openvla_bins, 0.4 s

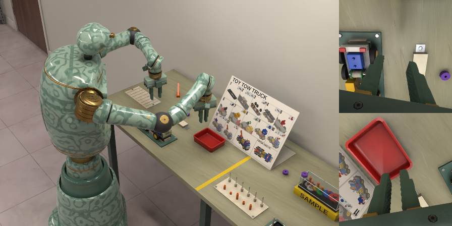R 162 31 2113, 1 82 58, -95 19 -26, 14. L -72 -88 2310, 0 82 58, 90 -25 36, 34. Base. Camera 1410, 0 -81 -58

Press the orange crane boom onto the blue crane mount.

128 128 128 128 128 128 33 165 100 184 129 155 149 80 128 128 128
